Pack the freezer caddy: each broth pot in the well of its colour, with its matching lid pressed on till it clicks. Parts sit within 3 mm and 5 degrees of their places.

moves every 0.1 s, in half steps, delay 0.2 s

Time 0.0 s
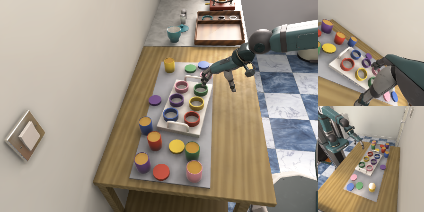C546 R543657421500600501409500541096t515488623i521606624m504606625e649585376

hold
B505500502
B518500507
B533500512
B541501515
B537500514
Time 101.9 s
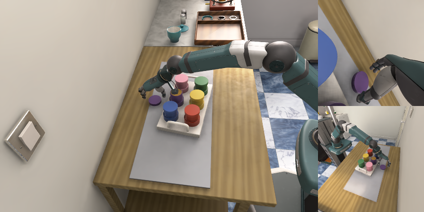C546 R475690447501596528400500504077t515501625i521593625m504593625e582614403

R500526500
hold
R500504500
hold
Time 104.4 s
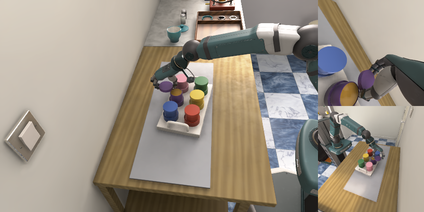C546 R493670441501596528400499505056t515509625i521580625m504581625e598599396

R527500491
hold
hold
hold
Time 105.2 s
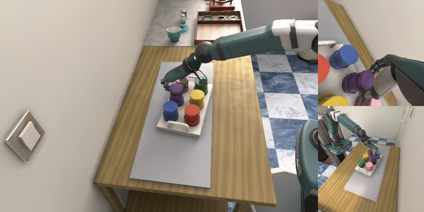C546 R502672438501596527400500506055t515510625i521580625m504581625e607593393

R500524500
R500522500
R500522500
R500526500
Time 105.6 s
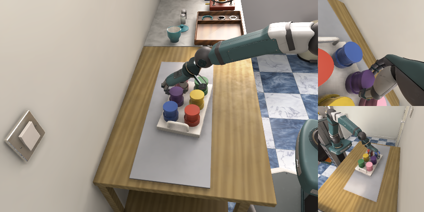C546 R501676438501596528400500506054t515510625i521579625m504580625e606594393

R500528500
R500524500
R500512500
R500496500
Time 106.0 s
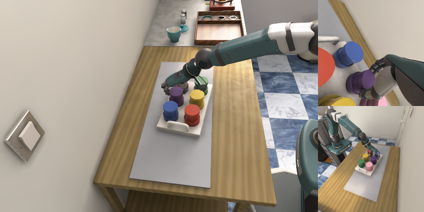C546 R501677438500596528400499506054t514510625i521579625m503580625e605594393

R500480500
R500464500
R501468499
hold
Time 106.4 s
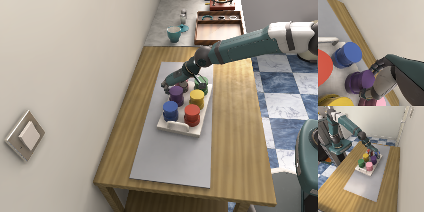C546 R501675438501596527400500506054t515510625i522579625m503580625e606594393

hold
hold
hold
hold
hold
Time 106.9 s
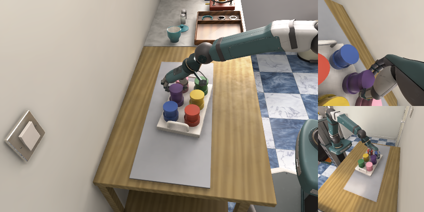C546 R502672438501596527400500506054t515510625i522579625m503580625e607593393

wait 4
R500512500
R500524500
R500526500
R500516500
R500508500
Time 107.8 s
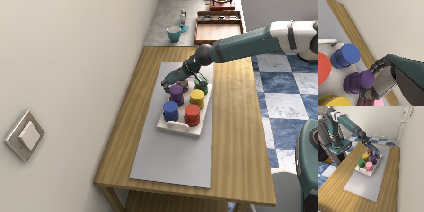C546 R501675438501596527400500506054t515510625i522579625m503580625e606593393

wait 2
Rt501521497i499487498m501492498
Rt500501500i500500501m500499500
Rt500498500i500502500m500502500
Rt500497500i500504500m500504500
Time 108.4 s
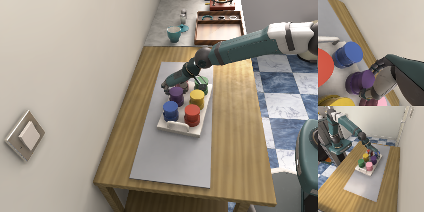C546 R501677438501596527400500506055t515510625i522579625m503580625e606594393

Rt500492500i500510500m500510500
Rt501489499i500514500m500513500
Rt500493500i500509500m500509500
Rt500499500m501503500
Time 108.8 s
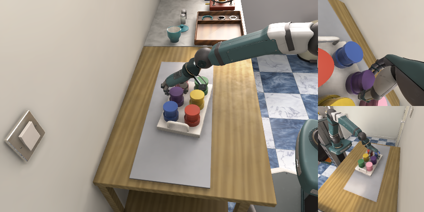C546 R501677438501596527400500506065t515505625i522584626m503585625e606594393

R500492500
R500480500
R501458499
R501434499t500501500
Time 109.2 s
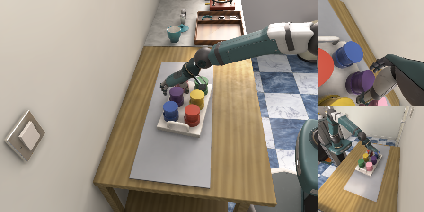C546 R501676438501596527400500506079t515499625i522593626m504593626e606594393

R507416496
R516408494
R535422485
R555452477
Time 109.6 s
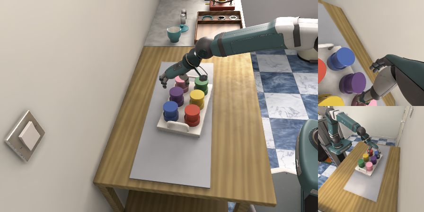C546 R502664438501596527400500506078t515500625i522593626m504593626e610592392

R559478476
R546492482
R526500490
hold
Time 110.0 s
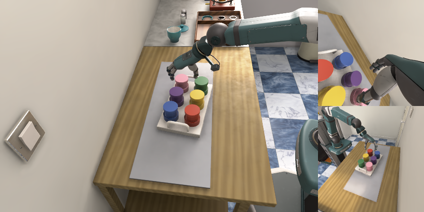C546 R512652434501596528400499506078t515500625i522593626m504593626e621587387

hold
hold
hold
hold
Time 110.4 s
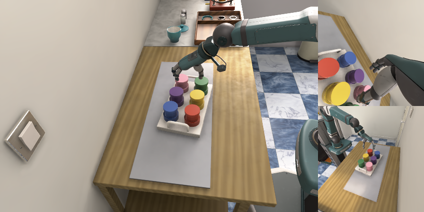C546 R515652432501596527400500506078t515500625i522593626m504593626e624586386

hold
hold
hold
hold
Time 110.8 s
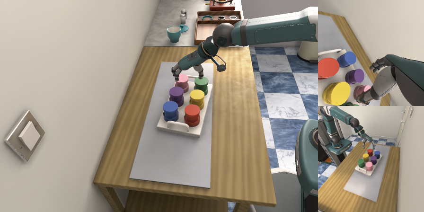C546 R515652432501596527400500506078t515500625i522593626m504593626e624586386

hold
hold
hold
hold
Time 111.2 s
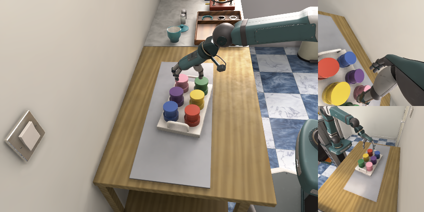C546 R515652432501596527400500506078t515500625i522593626m504593626e624586386

done
